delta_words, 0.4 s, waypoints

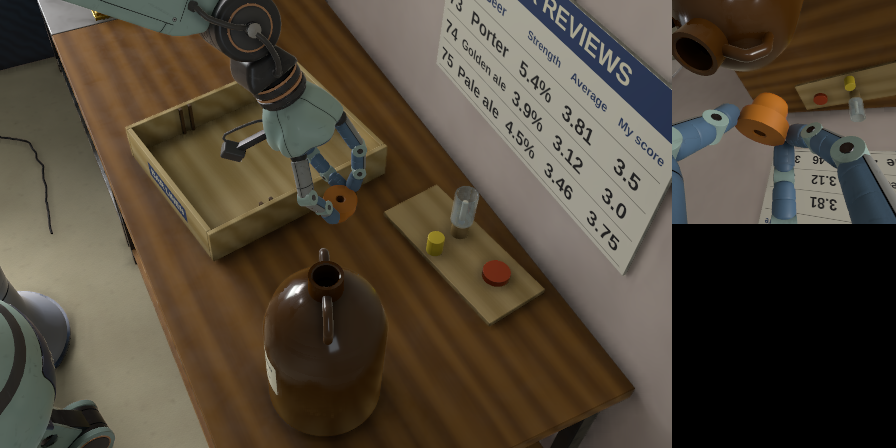R 21 705 662, 46 88 -9, 32 -7 95, 28, tips 0 -47 147, 9 5 147, -8 5 148. Base. Camera 1042, 1 76 65, 100 -2 0

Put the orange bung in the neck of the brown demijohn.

R left 21 up 5 near 69 tipnear 5 ccw 2 tipright 6 close 15t500507499i497495498m503495498
